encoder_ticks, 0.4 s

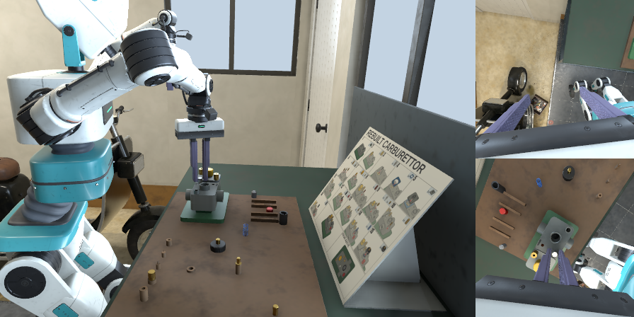R joints 123 34 -116 113 -67 74 154, 398 -131 112, 0 0 -100, -99 -10 0, 18. L joints 169 66 -136 98 -59 115 -153, 336 414 318, 0 0 -100, 0 -100 0, 128. Torso joints 299. Base. Camera 293 -1062 455, 21 93 -29, 98 -22 2
3447,2432,727,3333,1286,2894,3799,18,3975,2796,498,3160,1378,3359,303,128,299,0,0,2048

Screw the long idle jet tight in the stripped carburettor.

3400,2449,785,3331,1258,2937,3266,18,3975,2794,498,3159,1379,3360,303,128,299,0,0,2048
